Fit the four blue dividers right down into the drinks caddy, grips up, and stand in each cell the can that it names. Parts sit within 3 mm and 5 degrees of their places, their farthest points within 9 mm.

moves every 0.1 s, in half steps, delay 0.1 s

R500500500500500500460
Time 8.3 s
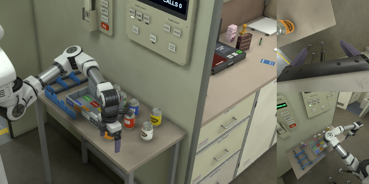C533 R482753535499600500557501418110e437694613

R495500507500498500460
R485500518500496500460
R472502538500486500500
R459502557500474500500
R450502568500466500460
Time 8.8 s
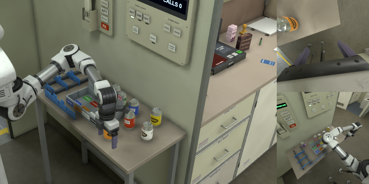C533 R478753541500600500563500422087e433694617

R447502571500462500460
R447504573500460500460
R447504573500460500470
R447502573500462502500
R447502573502462502500
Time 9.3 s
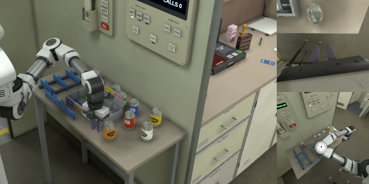C533 R464754559500600500585500448021e411693629

R447502573502460500500
R447504573500460500500
R447502573500462500500
R447502573500462500500
R447502571502460500500
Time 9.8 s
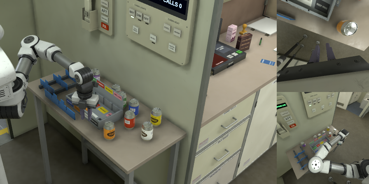C533 R450754578500600500598500481021e383694635

R447504573502460502500
R447504573500462502500
R447504573500462500500
R447502573502460500500
R445502573502460500500
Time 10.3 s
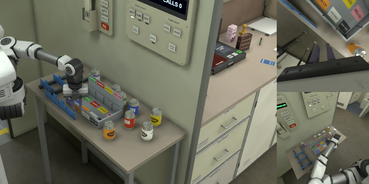C533 R437755597500600500599500516021e356696633

R447502573500462500500
R447502573500462500500
R447502573502460500500
R447504573502460500500
R450510570500462500500
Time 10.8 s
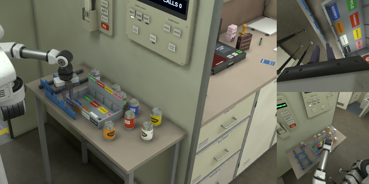C533 R423756616500600501587500550021e335698625

R452518564500464500500
R465526547502474500500
R482532526502486500500
R495526509
R500512502500498502500
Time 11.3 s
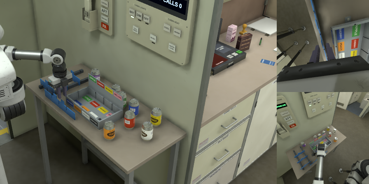C533 R414762628500600501573499568021e325701619

R500502500
R500500500500500500500
hold
hold
R501514496
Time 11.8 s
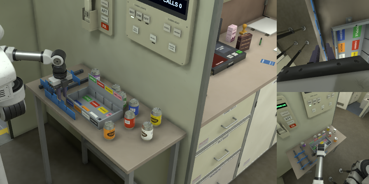C533 R414763628499600501573500569021e325702619

R499530492498500500500
R499538494
R498536498498500500478
R500524500
R500510500
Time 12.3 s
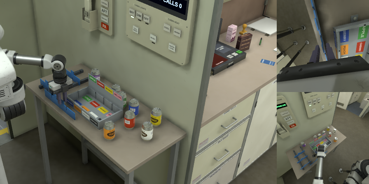C533 R414770627499600500573501569021e325705619

hold
hold
R500500500
hold
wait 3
R500486500
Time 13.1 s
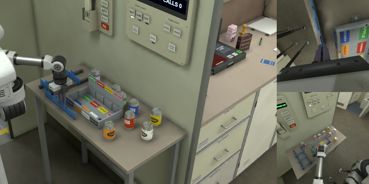C533 R414771627499600500573501569003e325706619

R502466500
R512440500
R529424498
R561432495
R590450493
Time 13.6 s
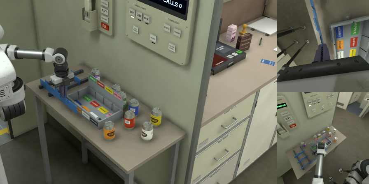C533 R418758627499600500573501569003e327700620

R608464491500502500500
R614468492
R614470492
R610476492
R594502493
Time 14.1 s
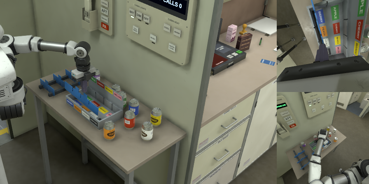C533 R446749625499600499573501568000e354693631

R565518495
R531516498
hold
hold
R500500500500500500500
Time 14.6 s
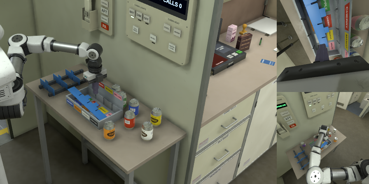C533 R458751624499600500573501568000e368692634

hold
hold
B499504500
B498510500
B498517500
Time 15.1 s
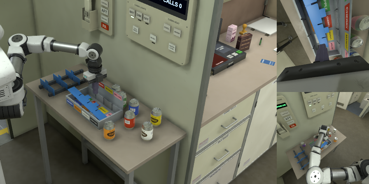C533 R457751624499600500573501568000e368692635

B497523500
B496528500
B495533500
B494536500
B493539500
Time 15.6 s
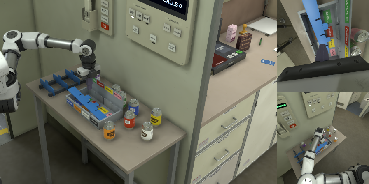C533 R448751635499600500573501568000e360692644

B493542500
B494543500
B494543500
B493542500
B493541500
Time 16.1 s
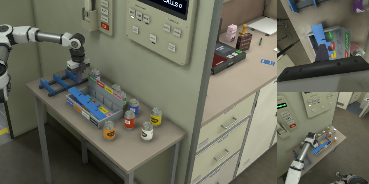C533 R432751651499600500573501568000e344692659

B494538500
B495534500
B496529500
B496524500
B497519500
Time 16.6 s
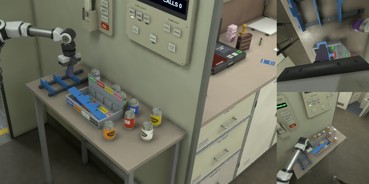C533 R419751664499600499573501568000e331692673

B498513500
hold
hold
hold
hold
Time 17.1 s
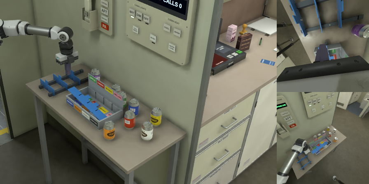C533 R416751667499600500573501568000e327692677

hold
hold
hold
R511500492500496500540
R523500483502488500540
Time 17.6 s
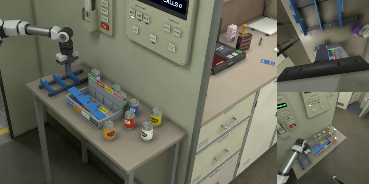C533 R417751667499600500573501568000e327692677

R532502476504476503540
R534502475503468505540
R534500473503462505527
R534500473505462505500
R534500473505462505500e551490495
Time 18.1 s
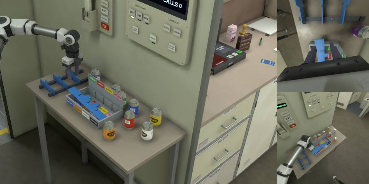C533 R425751661496600502553501585044e337689677

R534500473506462503500e552514501
R534502473506460503500e553514500
R534502473505462505500
R534500475505462505500
R534500473506462503500
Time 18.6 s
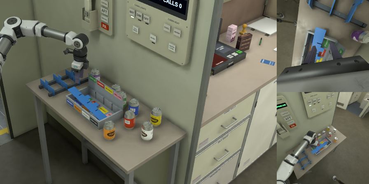C533 R434751653490599505522497598044e351689676

R534502475506460503500
R534500473503462505500
R534500473503462505500
R534500473506462503500
R534502473506462503500
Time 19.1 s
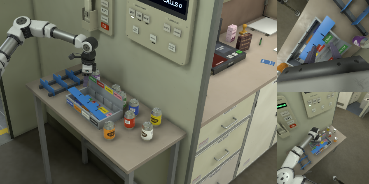C533 R442751646485599505487493599044e364686671

R535500471505462505500
R534500473505462505500
R534500473505462505500
R532502472506460503500
R535500471506460503500
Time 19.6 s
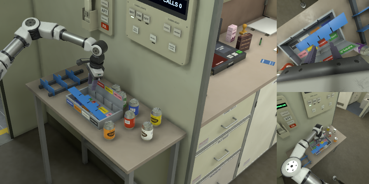C533 R451751639479598504454486588044e377684665

R535502471505462505500
R534504473503464505500
R527514478502476502500
R518520486502488500500
hold
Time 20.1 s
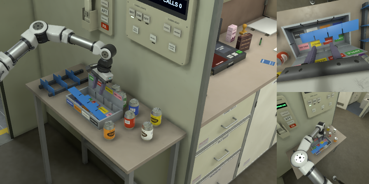C533 R459753632475597501432482571044e388685659

R502506498500498500500
hold
hold
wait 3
R498512502
R496528501502500498500
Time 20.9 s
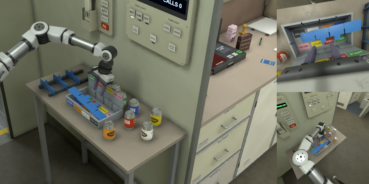C533 R460755632475597501431481570044e389686659

R491546505
R491556507502500498500
R491562507
R493562507
R493554507
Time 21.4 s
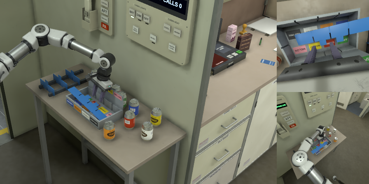C533 R458766633476597502430481569044e388691661

R493546507
R495534505
R497526504
R498514502
hold
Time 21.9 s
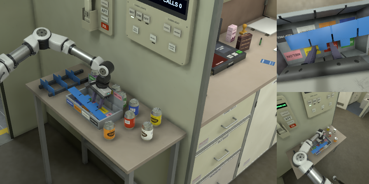C533 R456777635476597502430481569044e389696663

hold
R500500500500500500474
hold
hold
hold
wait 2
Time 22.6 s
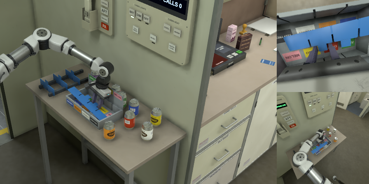C533 R456778635476597502430481569029e388696663

hold
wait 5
R500486500
R502472500503500496500
R504466503512502488500
R505468505520504477500
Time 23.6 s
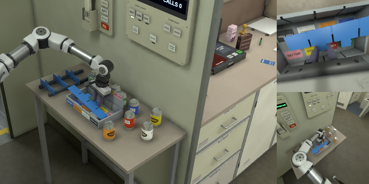C533 R457774635478597504430482569027e388695663

R507468505524506471500e468474512
R507470505524504471500e470486514
R508472503524504471500e471502518
R508470503524504471500e474500514
R506470503524504471500e475508517
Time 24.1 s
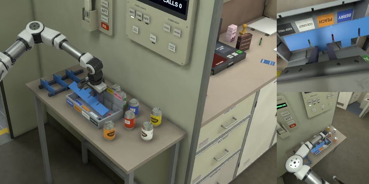C533 R458767636504597525429485569027e381689665

R506468503525504469500e480502511
R506470501525504469500e483496508
R506468499524504471500e489504506
R507468497524504471500e493500503
R505470495524504471500e496494501
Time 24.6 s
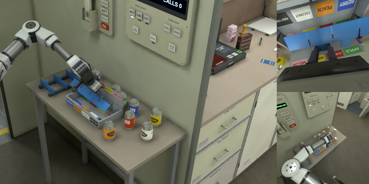C533 R460758636530585544428490568027e376690668

R505470493525506469500e500508502
R503470490525504469500e506514501
R502474486524504471500e513506496
R501478480526504471500
R499486478526504471500
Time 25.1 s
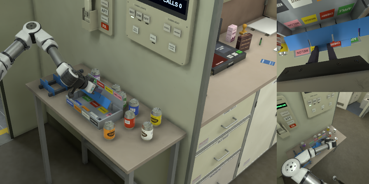C533 R461751633553562559429495570027e376691668

R499492476525504469500
R499498478525504469500e543488470
R499502478524504471500e550490465
R499504478524504471500
R499508480524504471500
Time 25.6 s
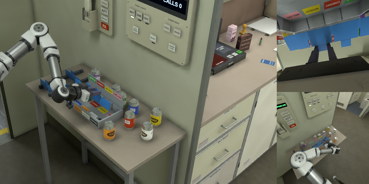C533 R461750628568531567430498572027e386689662

R498516486519504479500e548510464
R499520492512502486500e539496465
R501514496e524494477
Re509498491
hold
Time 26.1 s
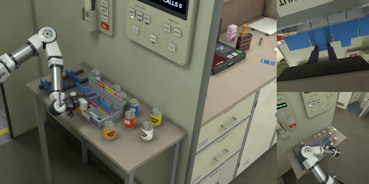C533 R461753625573512568432500573027e397691654

hold
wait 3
R500502502
R501506504498500502500
R503510507497500504500
R503510505
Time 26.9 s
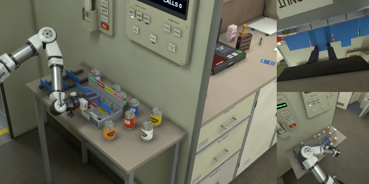C533 R461754625572514568432500573027e397691654

R502508502
R500508500
R500510500
R500512500
R500514500
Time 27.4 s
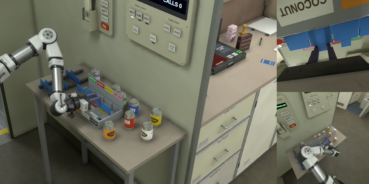C533 R461756626572515567432499573027e397692654

R500514500
R500516502498500500500
R500516502
R500518502
R499518504
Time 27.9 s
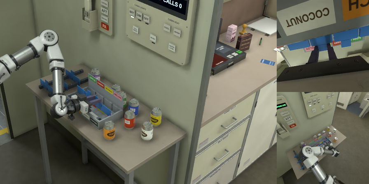C533 R461759625572514567432498573027e398694654

R499518504
R499518504
R500518502
R500516502e504504499
R500516502e504502499
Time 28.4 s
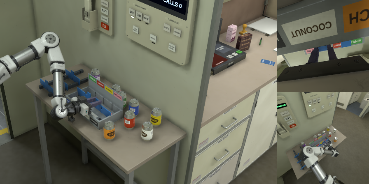C533 R461762625572514567432499573027e399697654

R499518504e505504497
R499518504e504506499
R499518504e504506499
R500518502e507506495
R500518502e504506499
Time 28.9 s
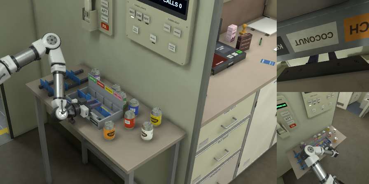C533 R461765625573514567432499573027e401697652

R500518502e504506499
Re502504500
R500510502
R500500502
hold
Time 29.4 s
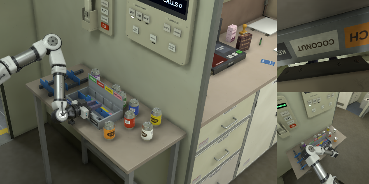C533 R461767626572514567432500573027e402698651

hold
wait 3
R500502502500500500513
hold
hold
hold
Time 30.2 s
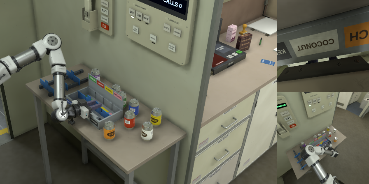C533 R461767626572515567432500573034e402698652

hold
hold
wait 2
R500486498
R500472498498500502500
R500466500488500510500
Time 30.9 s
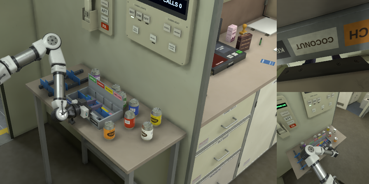C533 R461765626572515567432500573040e402697652

R498466500479500521500
R496464499474500529500
R496464497473500531482
R494468499474500529500e436480539
R488472502474500529500e434518553
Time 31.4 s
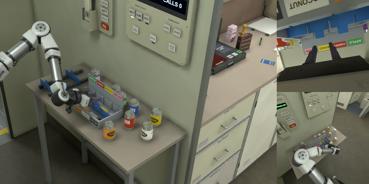C533 R461756625566542562432499573040e389685658

R481478507472500528500e431532557
R476480511472500528500e435518543
R472484514474500527500
R465488517474500529500
R459492520474502529500
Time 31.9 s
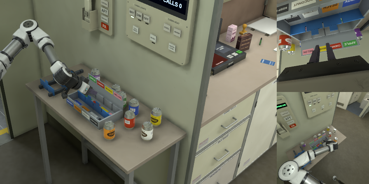C533 R455751628551571548432500573022e373689669

R454496524475504531500
R448502527477506531500
R443504530477510533500
R441504532477512531500
R441504532480514529500
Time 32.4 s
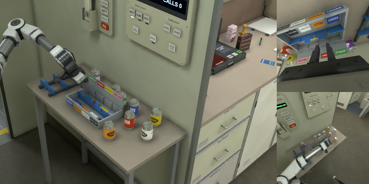C533 R441750635530591528437497577022e356691675

R443504532484518528500
R443504534486522526500
R443502534487524522500
R443502534487526520500
R443502532489530519500
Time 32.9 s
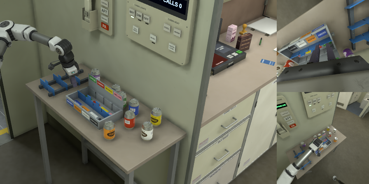C533 R426751643512599511453496588022e341695679

R443502534491532517500e448502499
R445500534492536513500e446502496
R444500536494538511500
R446500537495540507500
R446500537497540506500
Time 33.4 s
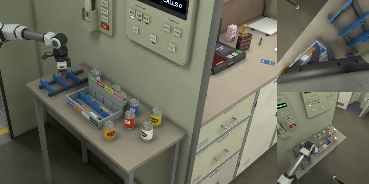C533 R412751652501600501483499599022e327698679

R446500537499538504500
R446502537500538502500
R448504537500540500500
R448508537500540500500
R446512537500540502500
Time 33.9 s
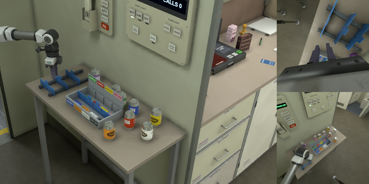C533 R398752662500600500518500598022e311703676

R448516537500540502500
R455522534502540500500
R462526527500538500500
R471526520500538500500
R480526513500540500500
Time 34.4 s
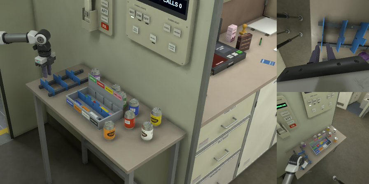C533 R386757670500600500551500586022e298710672

R489522506502540500500
R495518503500536502500
R500512500500524502500
hold
hold
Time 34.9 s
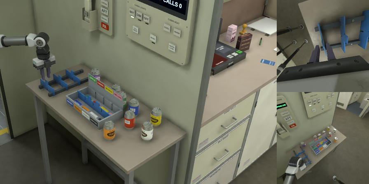C533 R384762671499600500574501568022e295715671

R500498500
hold
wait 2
R500514502
R500530502500498500500
R500538500
